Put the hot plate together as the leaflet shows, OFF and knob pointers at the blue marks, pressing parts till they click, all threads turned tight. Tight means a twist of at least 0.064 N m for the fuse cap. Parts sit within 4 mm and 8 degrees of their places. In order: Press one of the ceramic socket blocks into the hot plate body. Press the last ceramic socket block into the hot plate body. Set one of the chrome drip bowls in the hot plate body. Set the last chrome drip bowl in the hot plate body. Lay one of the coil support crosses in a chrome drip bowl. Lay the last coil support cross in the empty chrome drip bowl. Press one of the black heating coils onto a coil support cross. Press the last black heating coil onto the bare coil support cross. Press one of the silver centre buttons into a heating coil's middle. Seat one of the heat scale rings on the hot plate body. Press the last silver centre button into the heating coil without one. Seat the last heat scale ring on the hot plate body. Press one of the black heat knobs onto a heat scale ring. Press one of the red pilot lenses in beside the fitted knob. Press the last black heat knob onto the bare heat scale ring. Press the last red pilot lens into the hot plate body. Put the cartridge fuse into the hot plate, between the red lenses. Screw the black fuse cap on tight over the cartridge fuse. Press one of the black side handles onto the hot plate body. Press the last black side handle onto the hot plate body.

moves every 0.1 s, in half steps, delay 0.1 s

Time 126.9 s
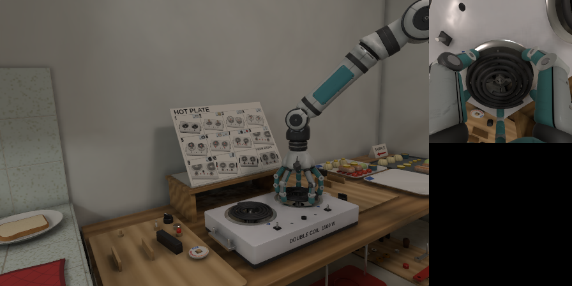C510 R569588481500600500469500595127t500429647i567478647m542558647r458558647l432478647e641461446

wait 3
Rt500511501i483506501m487486501r513485501l518507501
Rt500501500i500500501m500500501r500500501l500500501
Rt500499500i501500500m500501500r500501500l499500500
hold
Rt500499500i500500499m500500499r500500499l500500499
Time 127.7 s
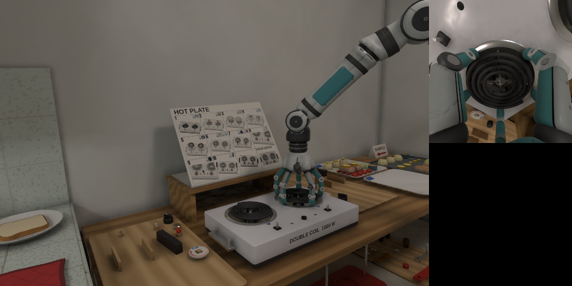C510 R569588481500600500469500595132t500426647i570477647m544560646r456560646l430477646e641461446

Rt500499500i501500500m500501500r500501500l499500500
Rt500495500i504499500m503503500r498503500l496499500
Rt500491499i509497500m505507500r495507500l492497500
Rt500493500i506498500m503505500r496505500l494498500
Rt500497500r498502500l497499500
hold
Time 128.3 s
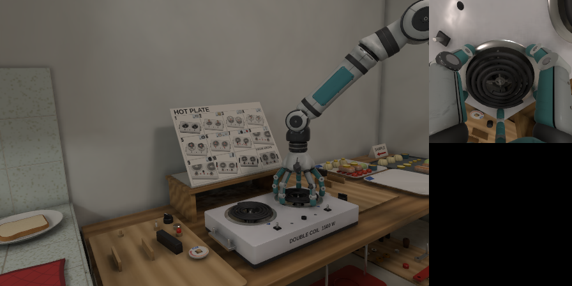C510 R569588481500600500469500595146t500419647i577475647m548566647r452566647l423475647e641461446

hold
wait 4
R503492499
R503484499
R503480499
